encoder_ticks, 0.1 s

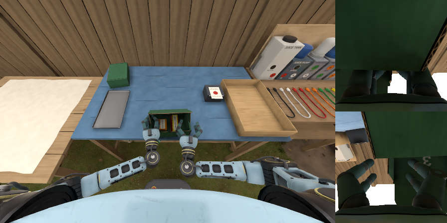R joints 24 35 -93 109 -65 -92 22, 421 -113 914, 99 -11 -1, 11 99 10, 68, tips 19 -42 127, 19 42 127, -19 43 128, -19 -42 128. L joints 7 27 -67 103 -76 -73 16, 459 93 914, 99 11 -1, -11 99 -11, 0, tips 19 7 130, 19 -5 129, -19 -6 131, -19 6 128. Torso joints 756. Base. Head 0 54. Camera 124 0 1446, 58 0 -81, 0 -100 0
2326,2449,992,3288,1307,1002,2294,68,19,-42,127,19,42,127,-19,43,128,-19,-42,128,2129,2353,1280,3219,1189,1219,2225,0,19,7,130,19,-5,129,-19,-6,131,-19,6,128,756,0,0,2048,2048,2666

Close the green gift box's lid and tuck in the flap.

2323,2503,978,3322,1296,1004,2311,68,19,-43,128,19,42,127,-19,42,128,-19,-42,127,2130,2351,1281,3214,1190,1219,2226,0,19,-21,112,19,32,98,-19,32,98,-19,-29,98,756,0,0,2048,2050,2666
